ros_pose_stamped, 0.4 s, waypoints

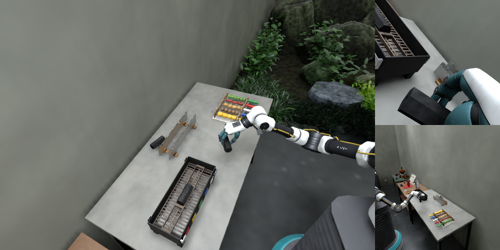R 583 -432 152, 27 9 -96, 93 22 28, 32, tips 15 23 124, 23 70 125, 6 70 125, -10 43 55, -22 42 51. Base. Camera 646 342 1030, 13 -71 -69, -99 -12 -6
pose: {position: {x: 0.5830, y: -0.4323, z: 0.1521}, orientation: {x: 0.613, y: 0.777, z: 0.120, w: 0.079}}
gripper: {position: 0.0317}
thumb: {thumb_x: 0.0151, thumb_y: 0.0231, thumb_z: 0.1244}
index: {index_x: 0.0234, index_y: 0.0697, index_z: 0.1251}
middle: {middle_x: 0.0065, middle_y: 0.0699, middle_z: 0.1249}
ring: {ring_x: -0.0100, ring_y: 0.0434, ring_z: 0.0555}
little: {little_x: -0.0219, little_y: 0.0419, little_z: 0.0512}
base: {forward: 0.0000, left: 0.0000, turn_left: 0.000}

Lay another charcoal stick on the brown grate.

pose: {position: {x: 0.6829, y: -0.3205, z: 0.1850}, orientation: {x: 0.754, y: 0.647, z: 0.081, w: 0.083}}
gripper: {position: 0.0170}
thumb: {thumb_x: 0.0164, thumb_y: 0.0402, thumb_z: 0.1203}
index: {index_x: 0.0224, index_y: 0.0607, index_z: 0.1231}
middle: {middle_x: 0.0062, middle_y: 0.0616, middle_z: 0.1223}
ring: {ring_x: -0.0102, ring_y: 0.0437, ring_z: 0.0552}
little: {little_x: -0.0214, little_y: 0.0416, little_z: 0.0515}
